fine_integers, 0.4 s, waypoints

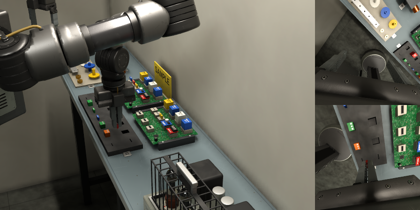R 385 -244 932, 0 0 -100, 86 -52 0, 4. L 564 267 1086, 0 0 -100, 0 -100 0, 110. Base. Camera -451 -1056 1619, 69 54 -48, 61 -79 -2
38496,-24402,93214,-27359,-15411,36,413,56386,26681,108645,31415,1,5,11000,0,0,0

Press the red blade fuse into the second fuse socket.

52377,-25559,93548,-27372,-15410,53,13,56470,26662,108580,31416,1,-6,11000,2,0,5
